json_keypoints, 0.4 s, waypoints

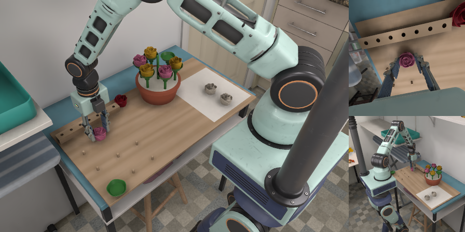R 499 256 825, 0 -1 -100, 7 -100 1, 47. Base. Camera -146 531 1586, 50 -49 -72, -67 -74 3
{"arm": {"points": [499.1, 257.1, 945.4, 496.9, 288.8, 824.9, 501.6, 222.3, 825.8]}, "base": [0.0, 0.0, 0.000]}

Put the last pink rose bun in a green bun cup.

{"arm": {"points": [499.0, 257.1, 945.9, 497.2, 284.9, 825.6, 501.3, 226.3, 826.3]}}
